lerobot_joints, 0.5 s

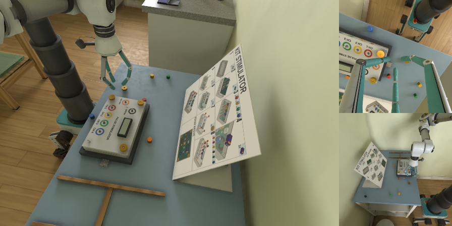R joints 65 53 -100 134 57 -80 6, 374 -155 85, 0 0 -100, 18 98 0, 35, tips 0 -24 200, 21 12 199, -21 12 199. Torso joints 480. Base. Camera 627 -631 557, -4 62 -78, 98 16 8
{"j1.pos": 65.2, "j2.pos": 52.6, "j3.pos": -100.4, "j4.pos": 134.2, "j5.pos": 57.2, "j6.pos": -80.3, "j7.pos": 6.5, "grip.pos": 20, "thumb_x.pos": 0.0, "thumb_y.pos": -23.7, "thumb_z.pos": 199.7, "index_x.pos": 20.9, "index_y.pos": 11.9, "index_z.pos": 199.4, "middle_x.pos": -20.7, "middle_y.pos": 11.8, "middle_z.pos": 199.3, "t1.pos": 480.5, "forward.pos": 0.0, "left.pos": 0.0, "turn_left.pos": 0.0}

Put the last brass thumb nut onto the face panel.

{"j1.pos": 66.3, "j2.pos": 43.3, "j3.pos": -106.9, "j4.pos": 127.9, "j5.pos": 54.5, "j6.pos": -76.0, "j7.pos": -30.4, "grip.pos": 20, "thumb_x.pos": 0.0, "thumb_y.pos": -22.9, "thumb_z.pos": 199.7, "index_x.pos": 21.0, "index_y.pos": 12.0, "index_z.pos": 199.3, "middle_x.pos": -20.2, "middle_y.pos": 11.7, "middle_z.pos": 199.2, "t1.pos": 480.6, "forward.pos": 0.1, "left.pos": 0.0, "turn_left.pos": 0.0}
